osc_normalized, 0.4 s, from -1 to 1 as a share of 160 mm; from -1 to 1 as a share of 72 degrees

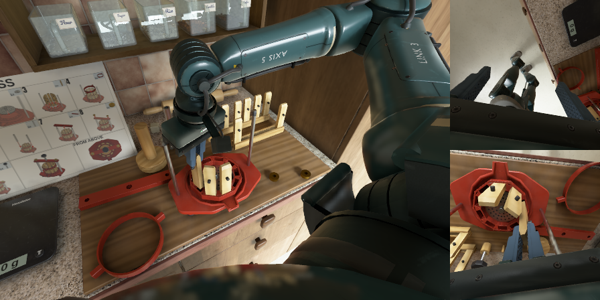R 378 -188 1081, 16 3 -99, -14 99 0, 10. L 282 281 1244, 0 0 -100, 65 -76 0, 110. Base. Head -38 45. Camera 94 -50 1410, 56 -44 -70, -61 -79 0

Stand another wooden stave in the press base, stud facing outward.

[0.001, 0.000, -0.106, 0.000, 0.000, 0.000, 1.00, 0.000, 0.000, 0.000, 0.000, 0.000, 0.000, -1.00, 0.000, 0.000, 0.000, 0.000, 0.000]
